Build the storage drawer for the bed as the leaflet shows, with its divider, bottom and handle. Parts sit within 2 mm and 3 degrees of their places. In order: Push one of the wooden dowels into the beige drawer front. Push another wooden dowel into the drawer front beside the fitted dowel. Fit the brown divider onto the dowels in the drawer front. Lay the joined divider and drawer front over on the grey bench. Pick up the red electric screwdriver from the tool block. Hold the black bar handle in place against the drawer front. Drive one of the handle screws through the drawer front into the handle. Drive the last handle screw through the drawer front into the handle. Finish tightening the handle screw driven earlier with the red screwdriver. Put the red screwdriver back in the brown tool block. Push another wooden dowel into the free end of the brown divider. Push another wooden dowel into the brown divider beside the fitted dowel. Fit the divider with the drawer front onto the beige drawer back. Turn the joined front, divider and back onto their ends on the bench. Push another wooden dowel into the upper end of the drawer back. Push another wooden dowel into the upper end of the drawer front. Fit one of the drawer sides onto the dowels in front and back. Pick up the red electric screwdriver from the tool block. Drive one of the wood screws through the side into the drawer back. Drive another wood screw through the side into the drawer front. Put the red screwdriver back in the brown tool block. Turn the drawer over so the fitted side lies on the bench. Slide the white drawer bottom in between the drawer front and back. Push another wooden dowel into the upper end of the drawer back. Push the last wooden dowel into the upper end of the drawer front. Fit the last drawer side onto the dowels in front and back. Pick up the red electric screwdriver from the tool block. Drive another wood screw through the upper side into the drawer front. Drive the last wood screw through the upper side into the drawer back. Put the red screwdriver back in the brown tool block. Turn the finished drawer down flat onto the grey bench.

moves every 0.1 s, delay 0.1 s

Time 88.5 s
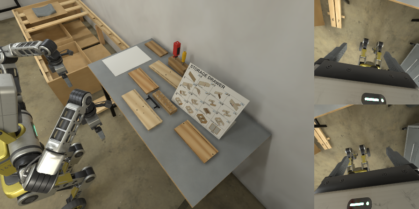C553 R430677350500600500558500418110e405649288 L369679430500600500558500418110e300643440

hold
R500499500 L500499500
R500495500e500495500 L500495500e500495500
R500490500e500490500 L500490500e500490500
R500485500e500485500 L500485500e500485500
R500482500e500482500 L500482500e500482500
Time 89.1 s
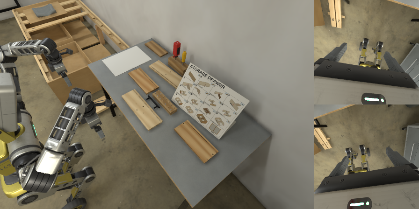C553 R430674350500600500558500418110e405645288 L369676430500600500558500418110e300640440

R500478500e500479501 L500478500e500479500
R500474500e499477502 L500474500e501478499
R500476500e499478501 L500475500e501478499
R500478500e499478501 L500478500e500479499
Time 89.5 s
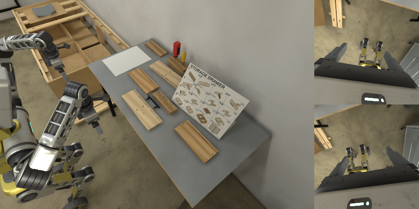C553 R430664350500600500558500418110e404636289 L369666430500600500558500418110e301630440

R500480500e500480500 L500481500e500480500
R500480500e500480500 L500480500e500480500
R500481500e501480499 L500481500e500480501
R500480500e500479499 L500480500e500479500
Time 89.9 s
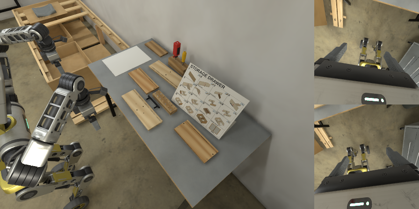C553 R430655350500600500558500418110e404627289 L369657430500600500558500418110e301622440

R500479500e500479500 L500479500e500479500
R500479500e500479500 L500479500e500479500
R500479500e500479500 L500478500e500479500
R500480500e500479500 L500480500e500479500
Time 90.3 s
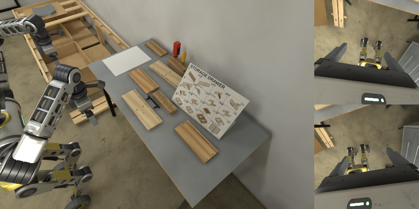C553 R430646350500600500558500418110e404618289 L369649430500600500558500418110e301613440

R500479500e500479500 L500479500e500479500
R500480500e500479500 L500480500e500479500
R500479500e500479500 L500479500e500479500
R500479500e500479500 L500480500e500479500
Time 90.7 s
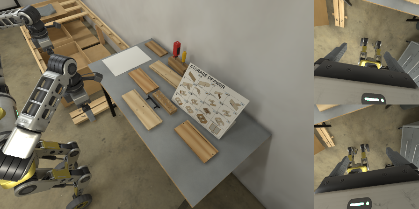C553 R430637350500600500558500418110e404609289 L369640430500600500558500418110e301604439

R500479500e500479500 L500480500e500479500
R500479500e500479500 L500479500e500479500
R500479500e500479500 L500478500e500479500
R500480500e501480500 L500479500e500479500
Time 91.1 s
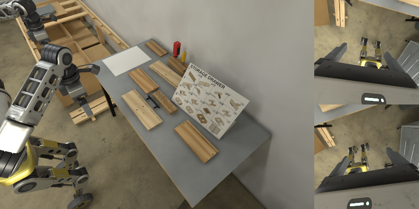C553 R430628350500600500558500418110e404600289 L369630430500600500558500418110e301594439

R500480500e500480500 L500480500e500479500
R500480500e500480500 L500480500e500480500
R500481500e500480499 L500481500e500480501
R500485500e501481498 L500485500e499480502
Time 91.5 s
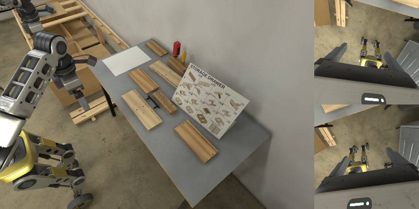C553 R430620350500600500558500418110e404592289 L369622430500600500558500418110e301586440

R500490500e501486498 L500490500e499485502
R500495500e501493499 L500495500e499493501
hold
hold
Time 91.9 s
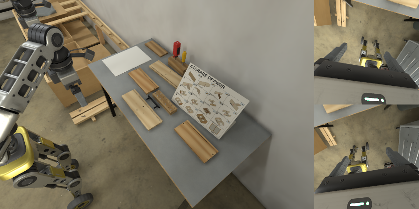C553 R430616350500600500558500418110e405588288 L369618430500600500558500418110e300582440

hold
hold
B504500496
B513500484
B525499468
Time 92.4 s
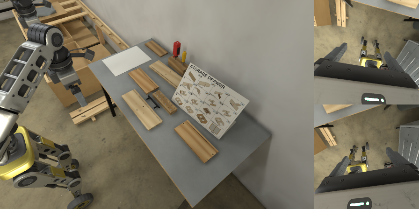C553 R431616349500600500556500417110e405588288 L372618430501600500556500417110e304582442

R503501500 B537498453
L504501500 B547498441
B553497433
B556496429
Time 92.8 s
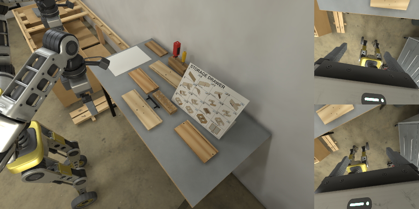C553 R447616340500600500542500409110e411588283 L402618429500600500542500409110e336582451

R501500499 B555496429
B552497433
B546498441
B537498453
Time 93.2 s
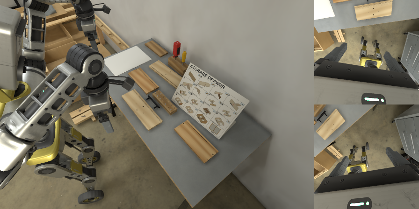C553 R463616324500600500523500403110e416588276 L437618421500600500523500403110e377582456

B526499467
R498499500 B513499483
L497499501 B506500499
R497499502 B510500516
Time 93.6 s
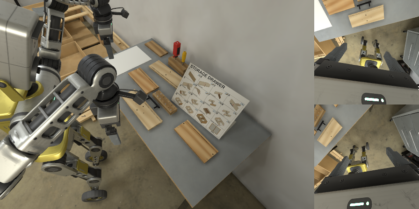C553 R468616319500600500517500401110e419588274 L448618417500600500517500401110e390582456

B522501532
R504501502 L503501502 B534501546
B543502557
R502500502 B549503566
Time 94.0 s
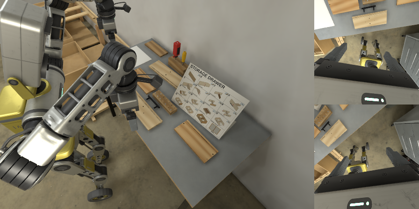C553 R485616336500600500529500404110e442588285 L452618431500600500529500404110e390582462

L499500501 B552504571
B553504573
B551503570
B547503564
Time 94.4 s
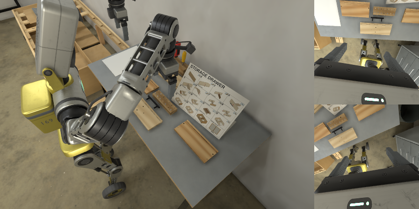C553 R510616369500600500549500413110e478588310 L458618455500600500549500413110e390582472

B540502555
B531501543
B520501528
R499500497 B508500512
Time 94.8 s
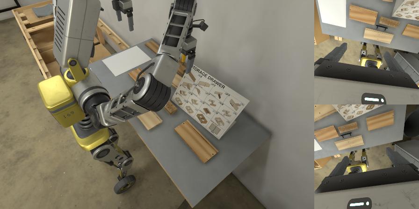C553 R522616393500600500560500420110e498588330 L459618470500600500560500420110e389582478

L499499498
R498499497
hold
hold
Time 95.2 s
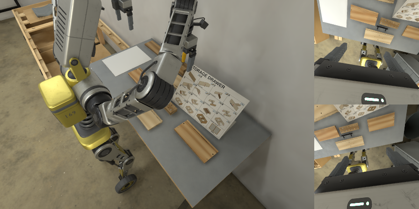C553 R521616392500600500560500420110e498588329 L458618470500600500560500420110e389582478

hold
hold
hold
hold
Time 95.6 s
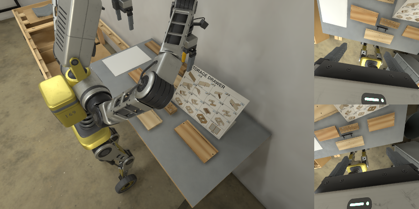C553 R521616392500600500560500420110e498588329 L458618470500600500560500420110e389582478

hold
R501500498500501500500
R504499493501503499500
R509499486502506498500
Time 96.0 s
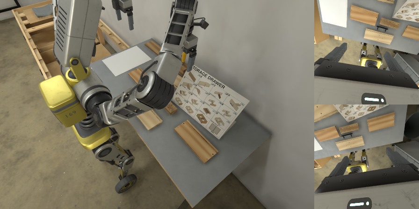C553 R522616392500600500559500420110e498588329 L458618470500600500560500420110e389582478

R513499478502510497500
R516499471503513497500e493504476
R519501464504516496500e491507470
R521504458505519496500e491512465
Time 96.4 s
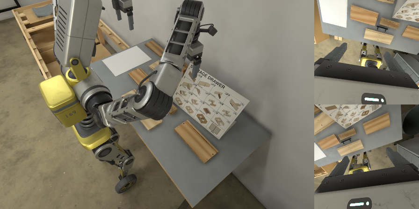C553 R529616379506600505543502410110e496590318 L458618470500600500560500420110e389582478

R522509453506520497500e492518462
R521514451507521498500e492523460
R519521452508521499500e492529460
R517527456509521501500e494535463
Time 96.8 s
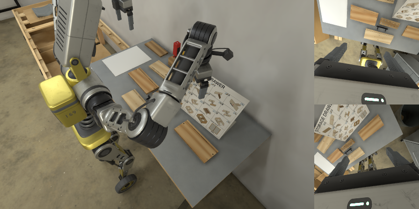C553 R538622359511599513513511402110e492600301 L458618470500600500560500420110e389582478

R515534463509519502500e497540467
R513540473509517503500e500544472
R510544485509514504500e504547479
R508545498509511504500e507549486
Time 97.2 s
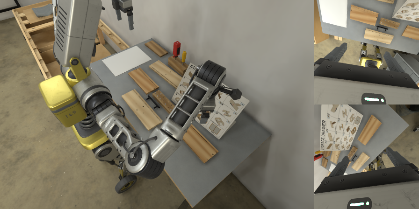C553 R543638347512596524488525404110e492619289 L458618470500600500560500420110e389582478

R506544510509508504500e511549494
R503541522508505504500e514545501
R500536532508502503500e518542510
R497529540507500502500e519538514 Le500500501
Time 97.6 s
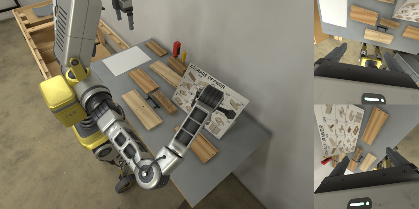C553 R545655356509593535478536409110e498639289 L458618470500600500560500420110e389582478

R494523544506498501500e520532518
R492516547506496500500e520526522
R490512545505496500500e518522522
R489506541504496499500e517516523
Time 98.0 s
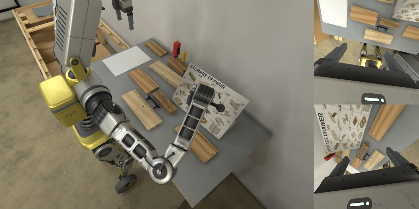C553 R542663375506590543482544412110e507651298 L458618470500600500560500420110e389582478

R489503535503496498500e514511520
R490501529503496498500e511507517
R491500522502497498500e508504513
R494500515501498499500e506502510
